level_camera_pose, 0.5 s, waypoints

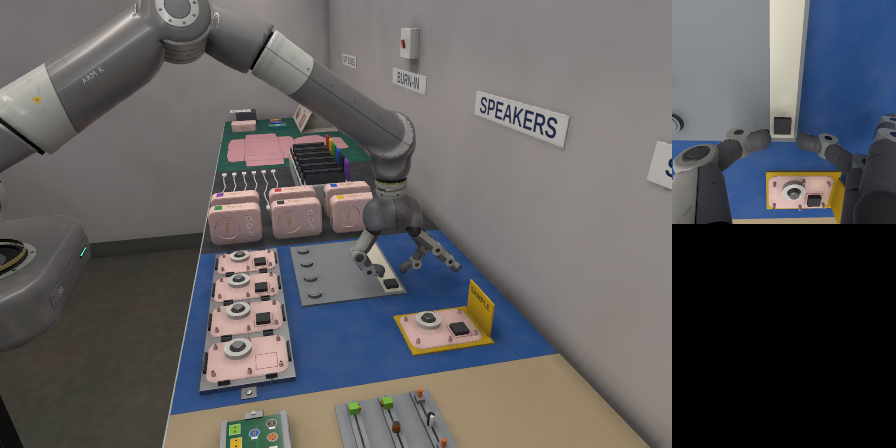R 105 470 793, 4 100 1, 98 -4 18, 30, tips 0 -28 158, 30 123 159, 0 25 160, -30 125 157. Base. Camera 1307, -1 41 91, 100 2 0
R526617448504600501598496518030t500500500i500500500m500500500r500500500 B500500500

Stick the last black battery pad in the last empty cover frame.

R526624449504600501598496519029t500499499i500503497
